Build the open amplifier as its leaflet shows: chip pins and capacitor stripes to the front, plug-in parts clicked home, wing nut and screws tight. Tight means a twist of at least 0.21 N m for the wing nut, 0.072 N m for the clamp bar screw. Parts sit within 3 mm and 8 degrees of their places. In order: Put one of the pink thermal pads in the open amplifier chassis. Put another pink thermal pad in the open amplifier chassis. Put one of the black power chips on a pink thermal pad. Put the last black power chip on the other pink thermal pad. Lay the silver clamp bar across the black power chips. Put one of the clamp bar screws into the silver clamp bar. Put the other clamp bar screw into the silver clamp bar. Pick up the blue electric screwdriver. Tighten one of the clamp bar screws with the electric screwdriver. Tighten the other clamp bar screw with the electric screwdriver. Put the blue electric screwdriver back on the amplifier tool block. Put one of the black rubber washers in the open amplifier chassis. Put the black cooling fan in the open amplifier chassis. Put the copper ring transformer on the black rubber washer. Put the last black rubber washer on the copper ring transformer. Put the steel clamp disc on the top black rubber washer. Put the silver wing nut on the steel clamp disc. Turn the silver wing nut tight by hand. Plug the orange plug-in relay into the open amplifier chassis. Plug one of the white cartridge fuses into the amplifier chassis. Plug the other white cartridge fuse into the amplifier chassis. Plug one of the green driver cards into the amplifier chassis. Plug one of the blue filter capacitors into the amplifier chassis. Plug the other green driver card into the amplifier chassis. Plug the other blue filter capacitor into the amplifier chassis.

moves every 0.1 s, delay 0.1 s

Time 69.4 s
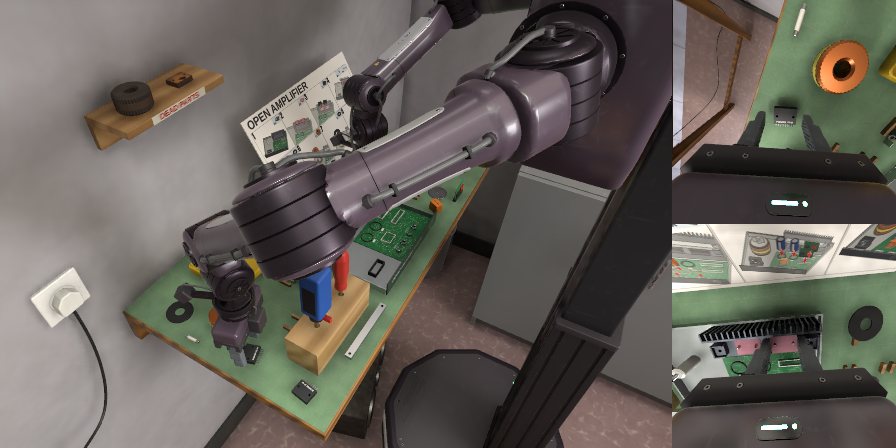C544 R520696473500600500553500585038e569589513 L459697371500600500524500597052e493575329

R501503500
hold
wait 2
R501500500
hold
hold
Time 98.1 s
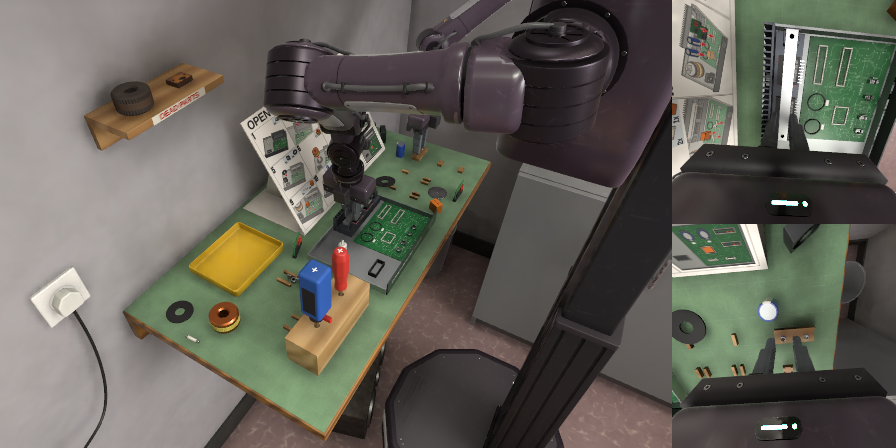C544 R560696530500600500552500586025e616576535 L511693459507599512586500448013e491576395

hold
hold
hold
L501501499499500501500
hold
hold
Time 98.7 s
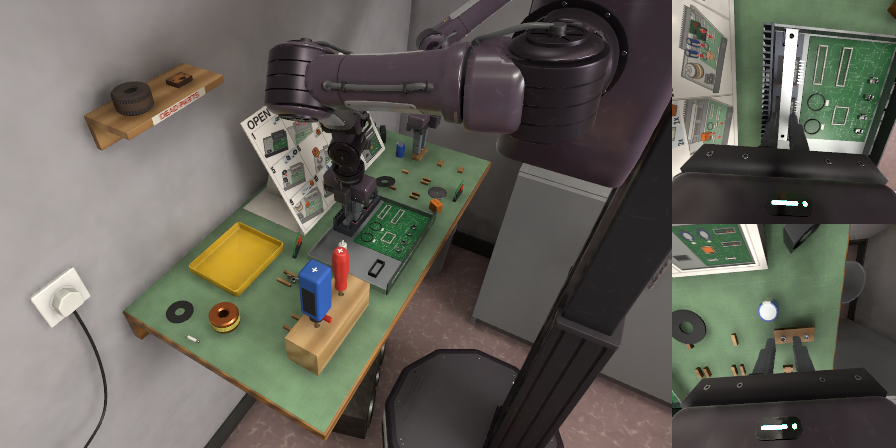C544 R560696530500600500552500586025e616576535 L511693459507599511585500448013e492576395

hold
L500502499499500501500
hold
hold
L500499499500500500500
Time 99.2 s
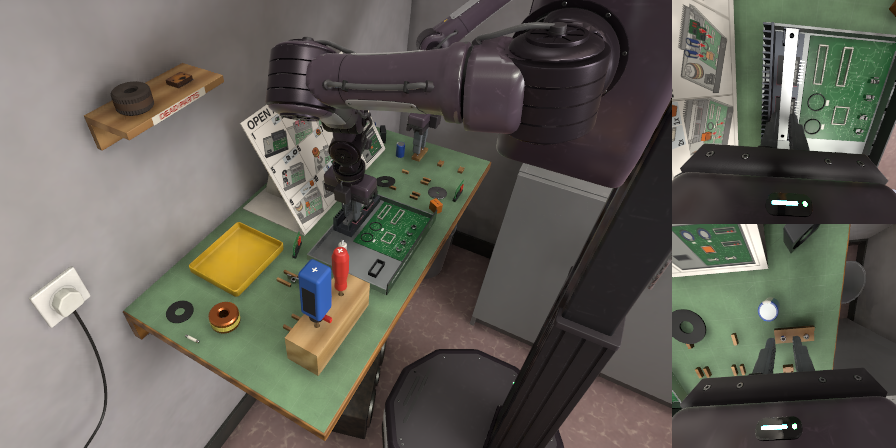C544 R560696530500600500552500586025e616576535 L511693459506599511585500448013e492576396

hold
hold
hold
L501499498
hold
hold
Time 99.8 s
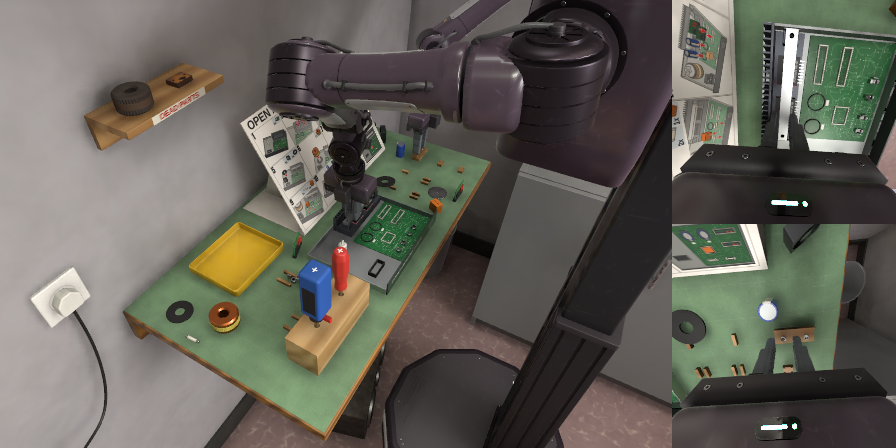C544 R560696530500600500552500586025e616576535 L511693459506599511585500448013e492576396

hold
R500503498 L501499499500500500514
R500507498 L501499499500500500504
R501509498 L501501498
R501507498 L501502498
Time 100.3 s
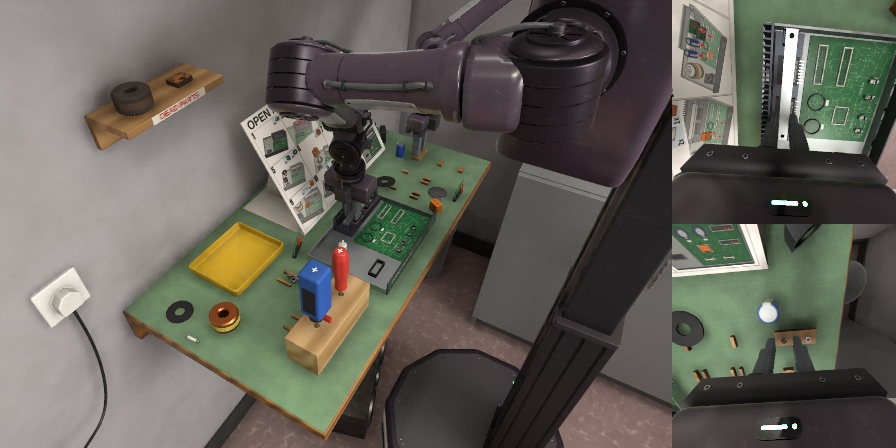C544 R560698530500600500552500586025e615577535 L511693459506599510586500448015e492576396

R500503499
R500501499
hold
R500499499500500500475
hold
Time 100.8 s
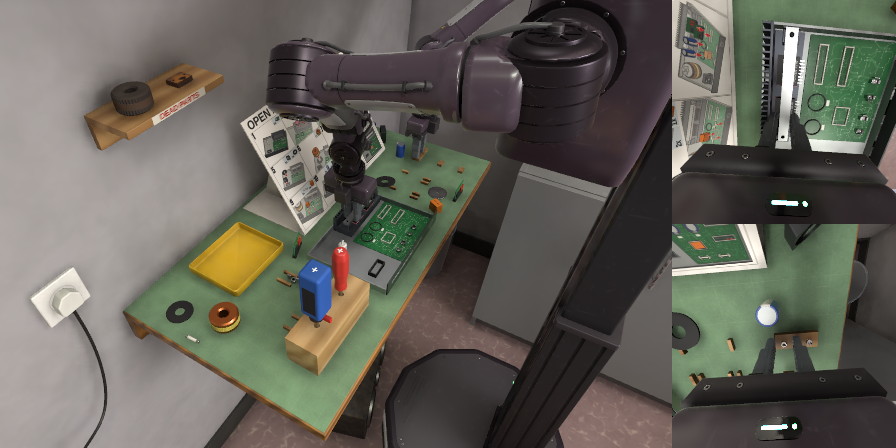C544 R560700530500600500552500586025e614578534 L511694459506599510585500448017e492576396

hold
hold
hold
hold
hold
R501499498
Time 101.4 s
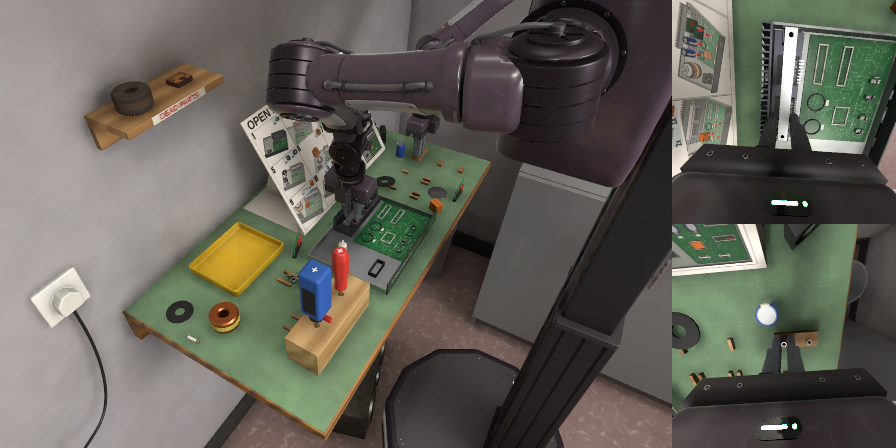C544 R560700530500600500552500586008e614578534 L511694459506599510585500448017e492576396

hold
hold
hold
R501488499 L500488498499496500500
R500476499 L499475495499491500500
R497471494 L496466482499481501500
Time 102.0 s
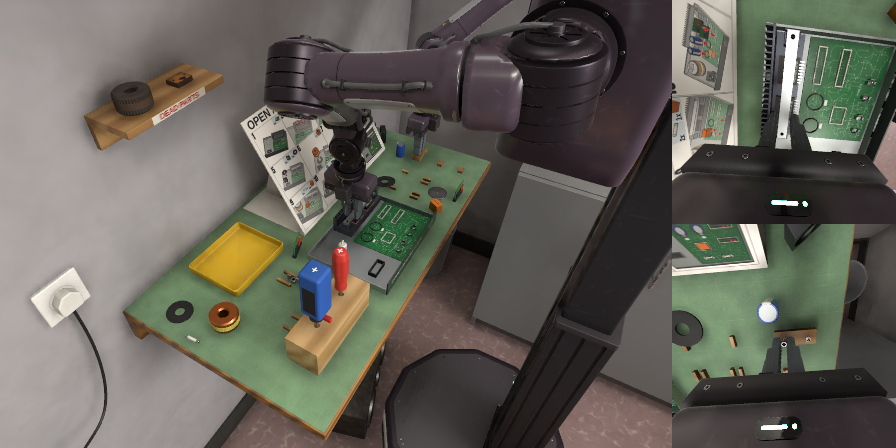C544 R560696530500600500552500586008e615577535 L511691458506599510588500452017e492575396

R492471485 L493463468498470501500
R482476470 L490465460497463500500
R473484458 L490469457497460500500
R469493451e459506495 L490471456496459500500
R468498449 L490473456496459499500
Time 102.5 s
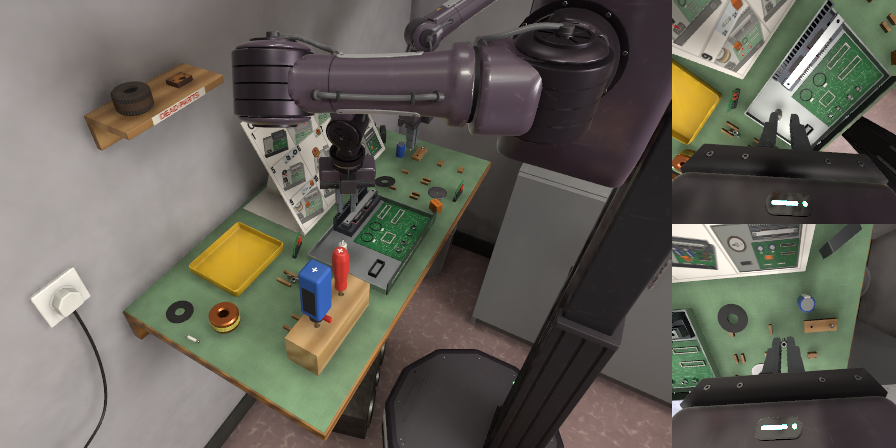C544 R551685516500600500552500585008e612574535 L506672440499600507599500513017e485567377

R468499449 L491473456497459498500e499487459
R468499448 L491471454497459498500
R469499447 L492471453497463498500
R468499448 L492472455497469498500
R468499448 L493475460498479499500
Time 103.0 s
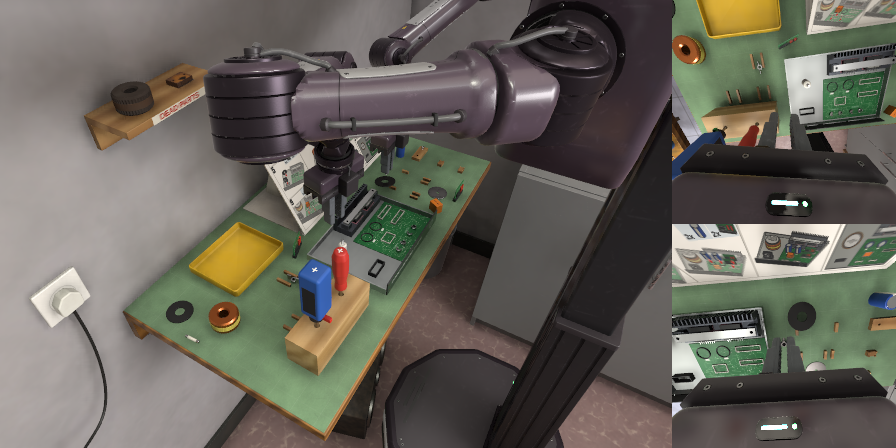C544 R532685488500600500552500586008e588580528 L500657416499600501565500576017e484560351

R468499449e455508465 L494480469499490499500
R469500451 L496486478e509489478
R471500454 L498490485e506487489
R476501460 L500495493
R480502467 L501498499
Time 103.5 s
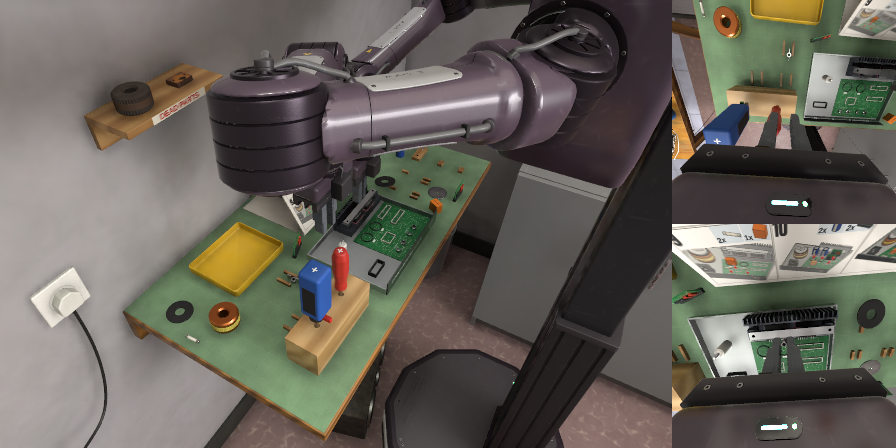C544 R513685462500600500552500586008e564585510 L496648402500600500553500585017e490555334

R487505478
R492507487
R497505494
hold
hold
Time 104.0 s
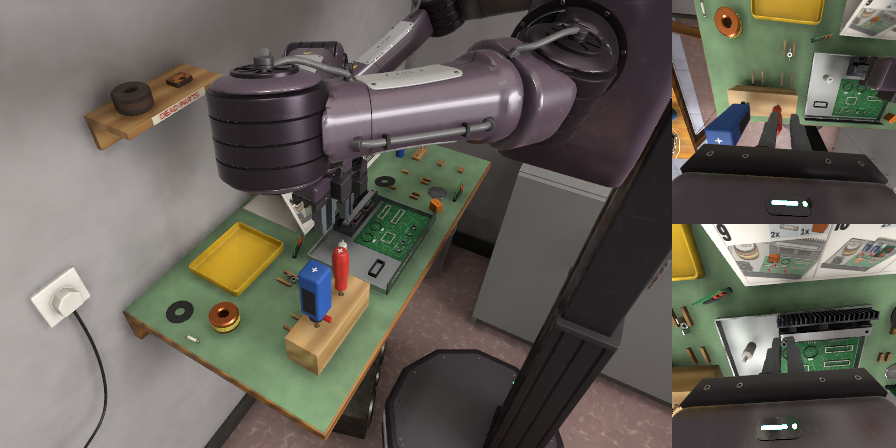C544 R507688453500600500552500586008e557588498 L496648402500600500553500585017e490554334

hold
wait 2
R502500501
L502499501
hold
R502499501
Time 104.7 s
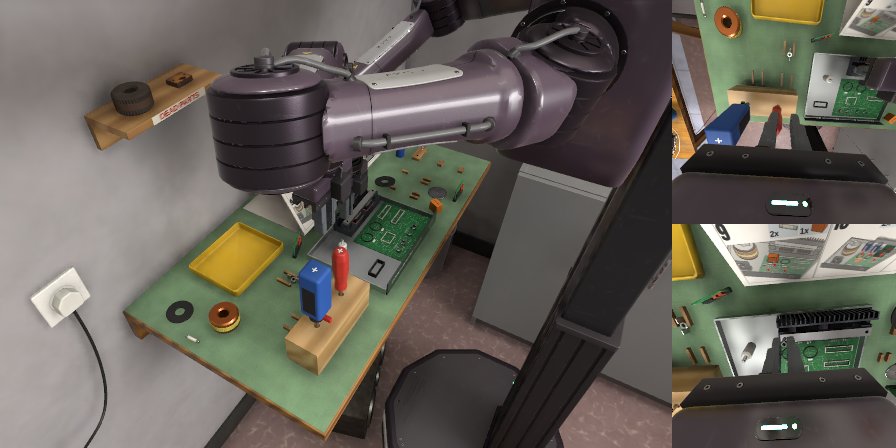C544 R507688453500600500552500586008e557588499 L496648402500600500553500585017e490554334

hold
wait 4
L502499501
hold
R502500500
R502502500
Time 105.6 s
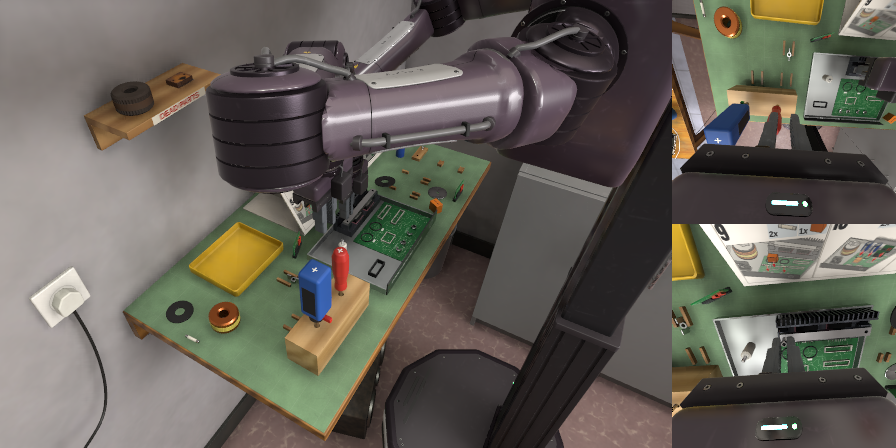C544 R508688453500600500552500586008e557588499 L497648403500600500553500585017e490554334

R503504500
R502505500
R502504500
R502504500
R501504501
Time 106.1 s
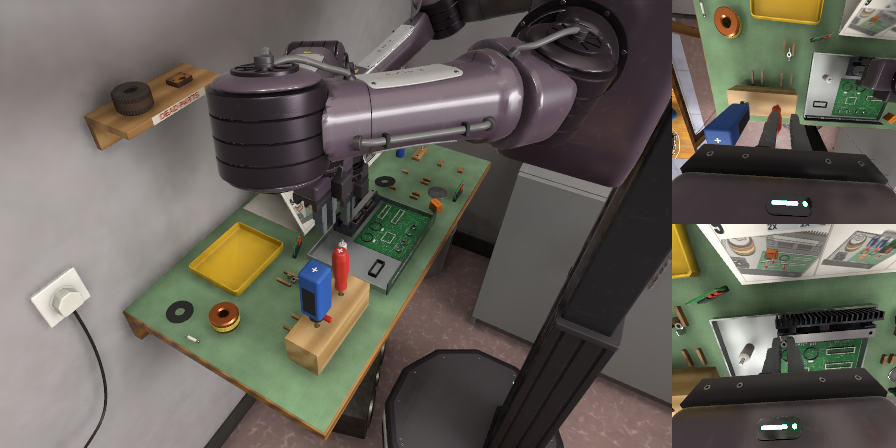C544 R508690453500600500552500586008e557589498 L497648403500600500553500585017e490554334

R501504501
R502503501
R501499500
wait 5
R502499500500500500514
R502499500500500500507
hold
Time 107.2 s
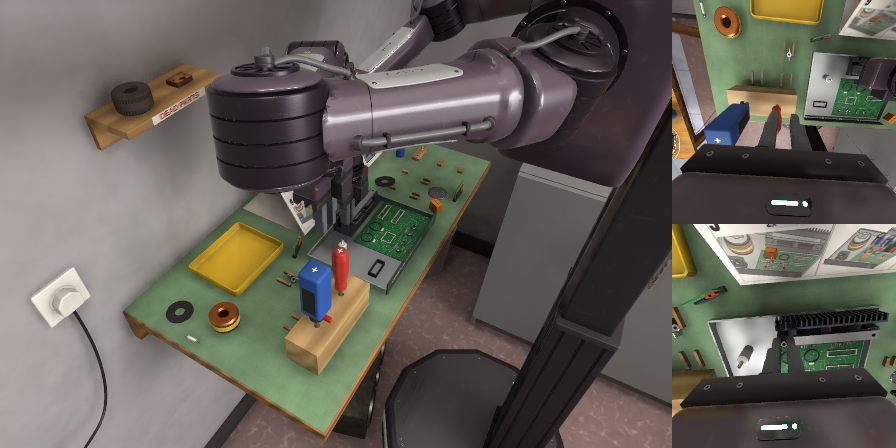C544 R508692453500600500552500586008e557590498 L497648403500600500553500585017e490554334

hold
hold
hold
hold
R502494502
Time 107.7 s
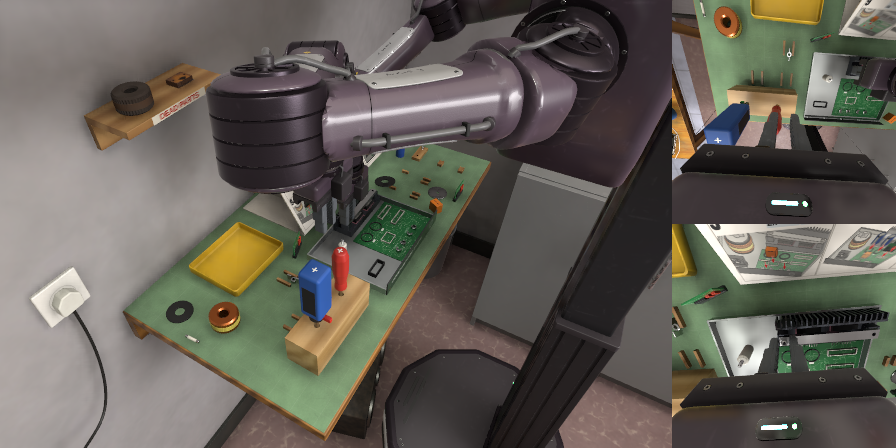C544 R508691453500600500552500586015e557590498 L497648403500600500553500585017e490554334

R503484504
R510481515
R520486530
R529493544
R534496552
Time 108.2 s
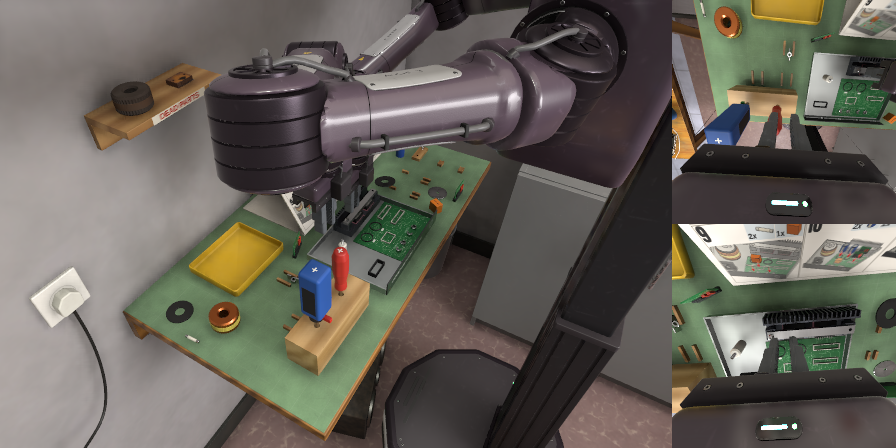C544 R512685459500600500552500586015e561586506 L496648402500600500553500585017e490554334

R536499554
R535500553500500500510
R535500553
R535499553e544487526
R535499554e544485522
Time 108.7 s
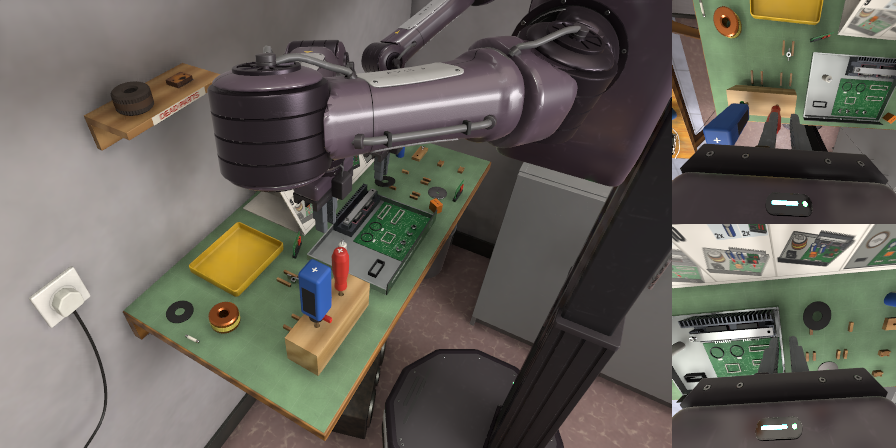C544 R532684488500600500552500586015e585581527 L497648403500600500553500585017e490554334

R535499554e544487517
R535500554e543488513
R535499554
R534501551
R533504549
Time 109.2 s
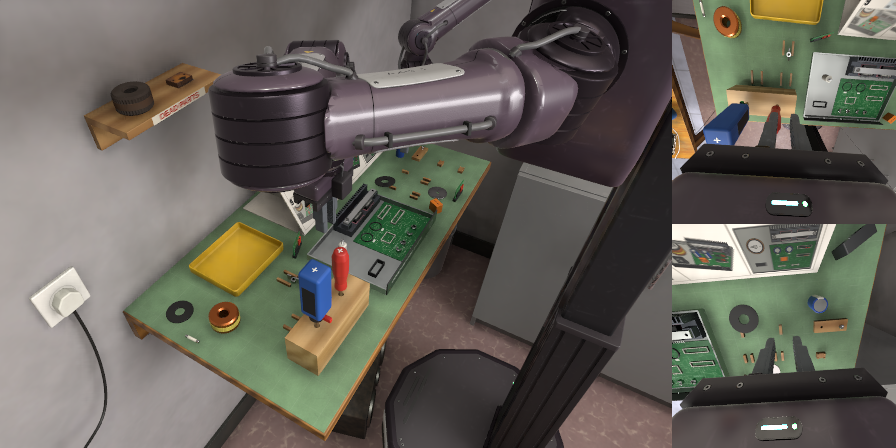C544 R551684518500600500552500586025e611573535 L497648403500600500553500585017e490554334

R528510542
R522517532
R513520519
R504519507
R500513500
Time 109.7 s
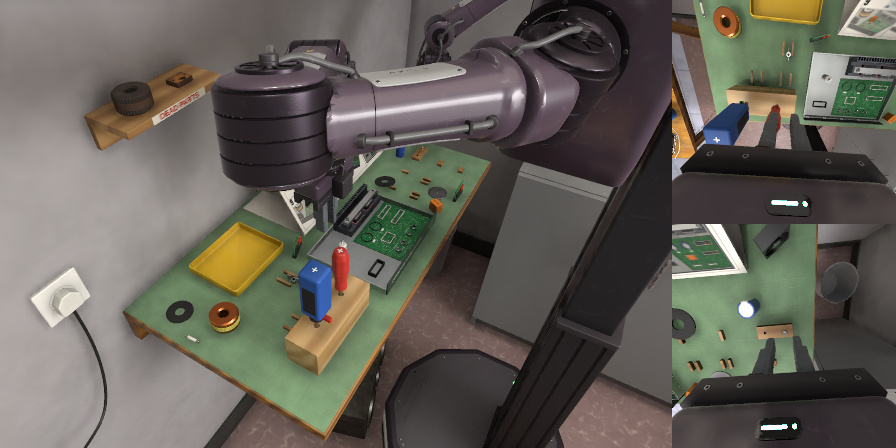C544 R565691538500600500552500586025e622573535 L497648403500600500553500585017e490554334

R500507498
hold
hold
hold
hold
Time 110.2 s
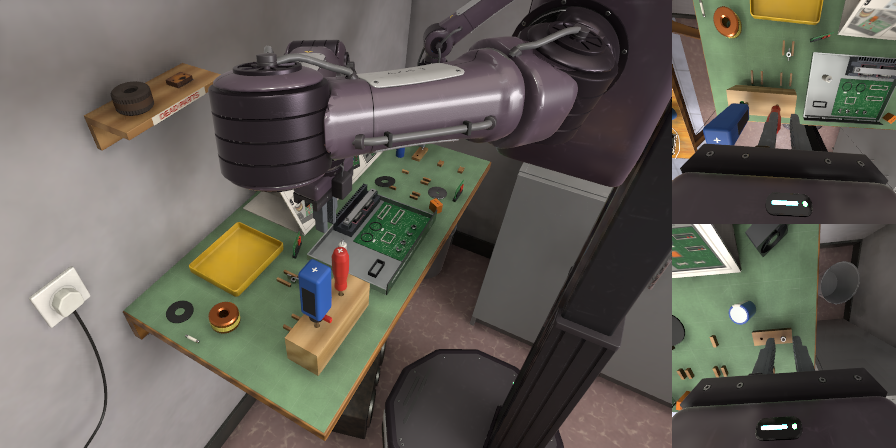C544 R565696538500600500552500586025e620575535 L497648403500600500553500585017e490554334

hold
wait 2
R500499498
hold
hold
R501500499
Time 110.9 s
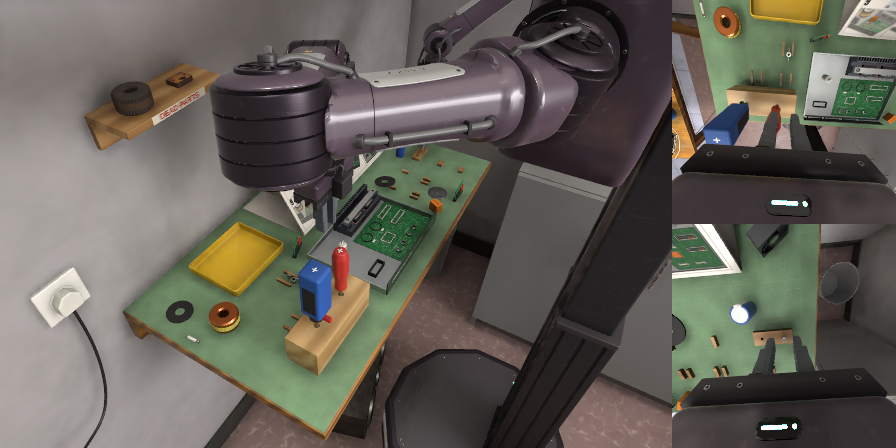C544 R565696538500600500552500586025e620575535 L497648403500600500553500585017e490554334

R500504498
R500508498
R501509498
R501507498
R501503499
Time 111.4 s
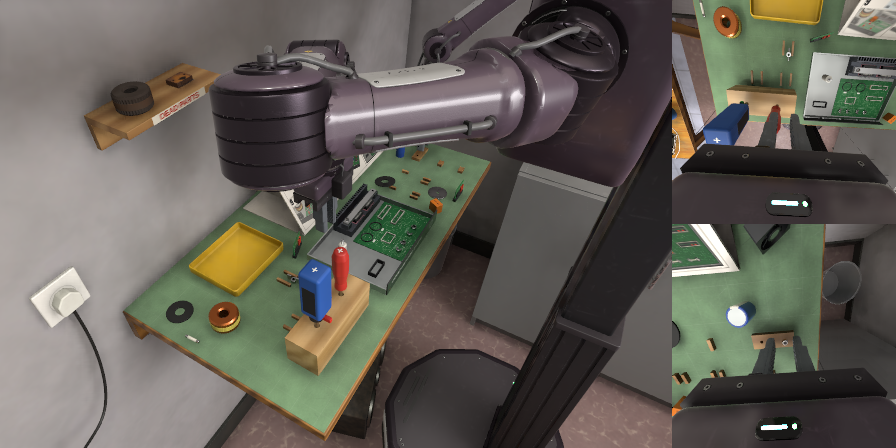C544 R565699537500600500552500586025e618577534 L497648403500600500553500585017e490554334

hold
hold
R500499499500500500475
hold
hold
hold
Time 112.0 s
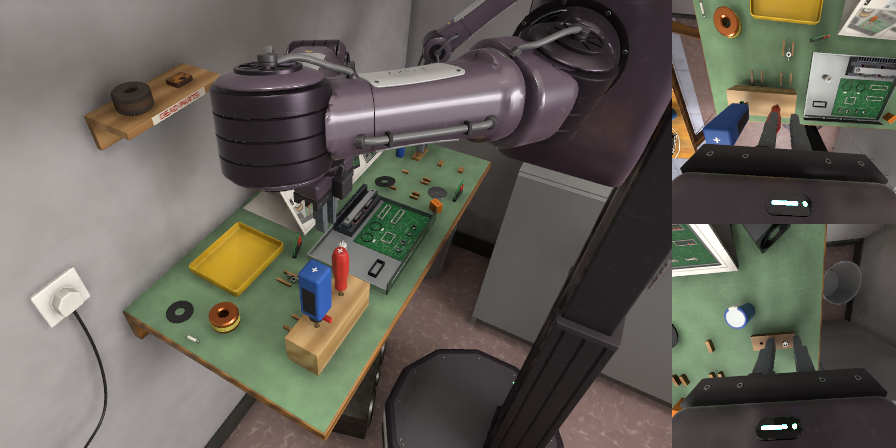C544 R565700537500600500552500586025e618577534 L497648403500600500553500585017e490554334

hold
hold
hold
hold
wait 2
R501489499e501494501 L501488499
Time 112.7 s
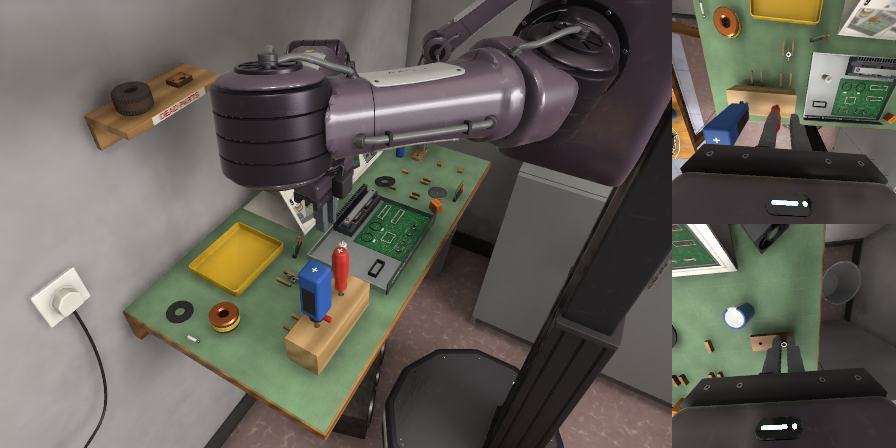C544 R565700538500600500552500586008e618577534 L497648403500600500553500585017e490554334

R500480498e505490502 L500477496e503486497
R494479489e500492502 L498474483e511482484
R487483477e491497501 L497478468500500500540e520487469
R478487464e480502499 L495488456500500500540e527501460
R471491454e471505498 L494498451500500500540
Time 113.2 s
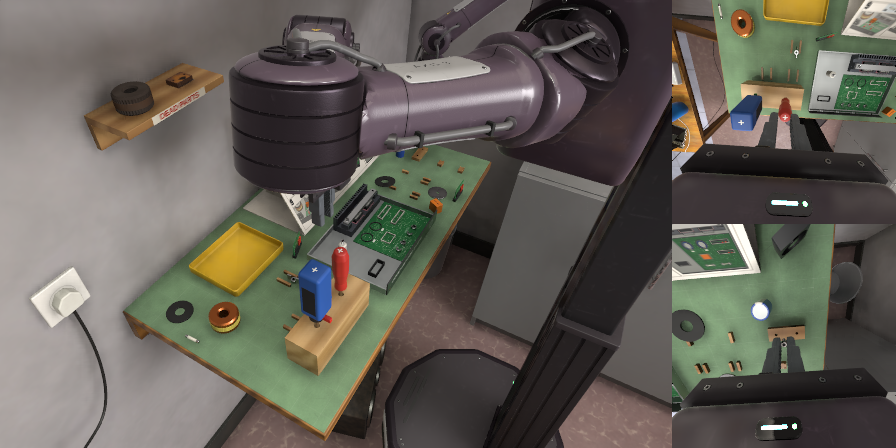C544 R560691531500600500552500585008e619574535 L495637394500600500553500585017e495548326

R468495450 L494505456500500500540
R467496450 L496509465500500500527
R468497451 L498511480
R469498452 L501513492
R470497453 L501509499
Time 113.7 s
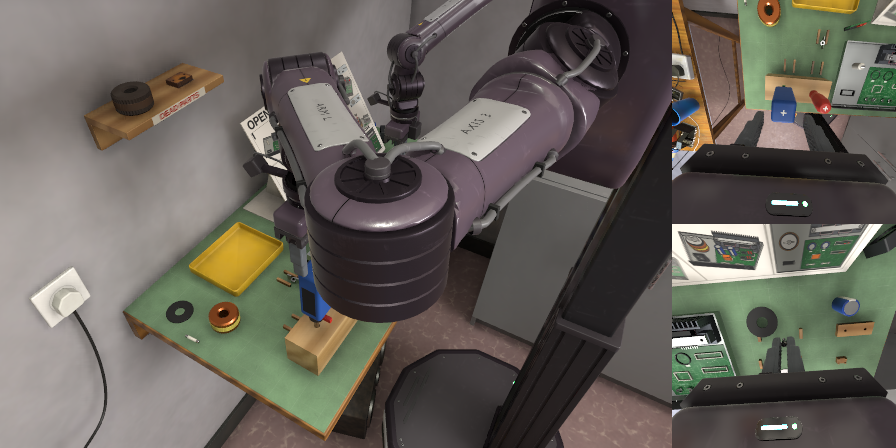C544 R541689504500600500552500586008e600578532 L492641376500600501553499585059e510558307

R471497455 L501505500
R476497461e465506481
R480497467e470504482 L502499500500500500500
R485498475e478504485 L502499500
R490499483
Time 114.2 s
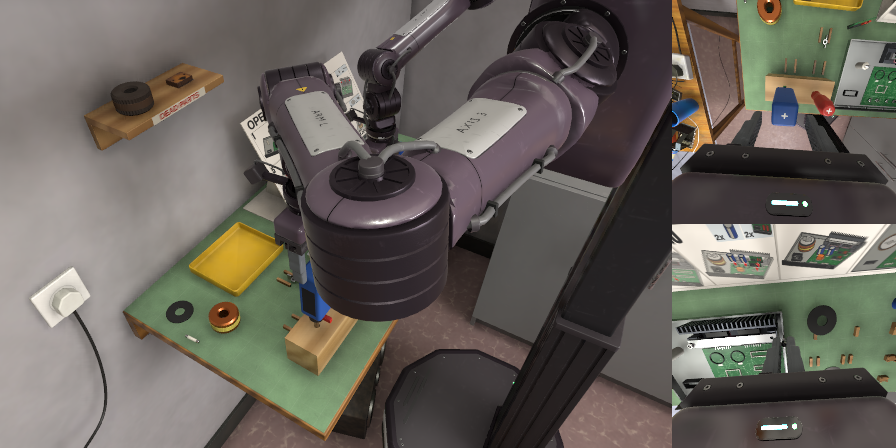C544 R527688483500600500552500586008e580583523 L492644376500600500553500584062e510558307

R496499492
R500499498
hold
hold
hold
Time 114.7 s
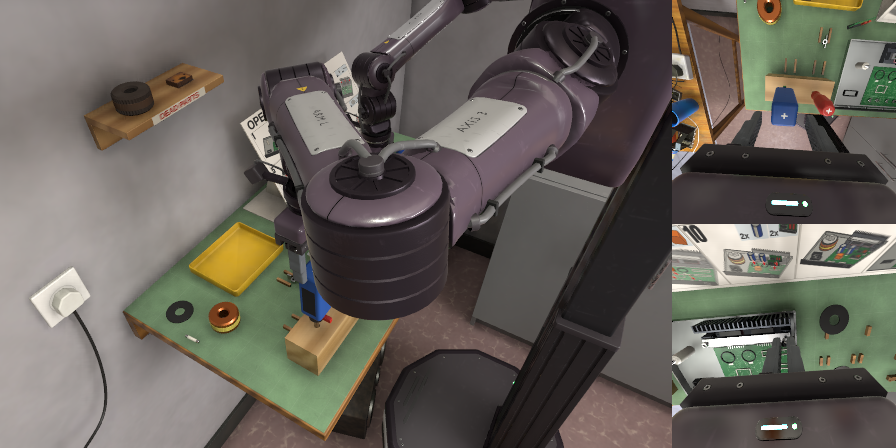C544 R524688480500600500552500586008e576584520 L492644376500600500553500584062e510558307

hold
R502500501
R502500502
hold
hold
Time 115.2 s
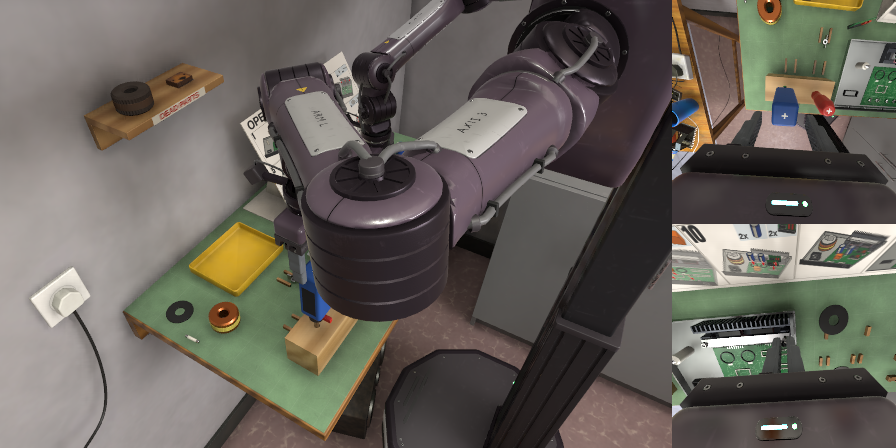C544 R525688480500600500552500586008e576584521 L492644376500600500553500585062e510558307

hold
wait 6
R502501501
R502503501
R502505501
R501505500
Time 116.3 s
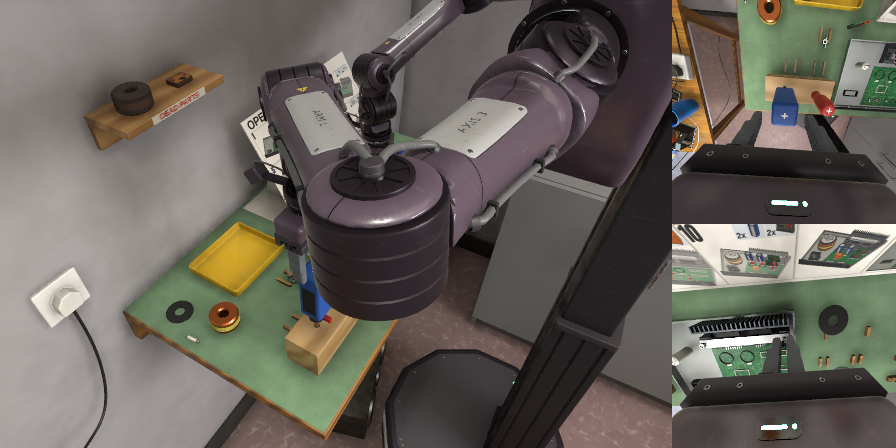C544 R525688481500600500552500586008e577584521 L492644376500600500553500585062e510558307

R501504500
R501504500
R502505500
R502504500
R501502500
